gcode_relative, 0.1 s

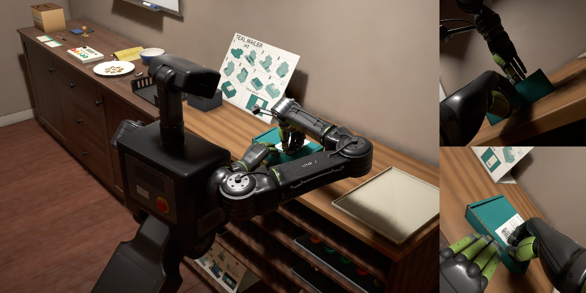R 491 -49 76, 1 0 -100, 96 28 1, 4, tips 15 37 125, 21 56 125, 4 56 125, -12 57 121, -27 59 109. L 451 -28 39, 85 -6 -53, -53 3 -85, 19, tips 15 -30 124, 21 -64 125, 4 -64 125, -13 -64 121, -27 -67 109. Base. Camera -675 -811 878, 64 59 -50, 67 -74 -1

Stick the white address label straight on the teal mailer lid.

T1 G91 G1 X0.0 Y0.0 Z0.0 A0.0 B0.0 C0.0 S4.0
T2 G91 G1 X0.0 Y0.0 Z0.0 A0.0 B0.0 C0.0 S19.4
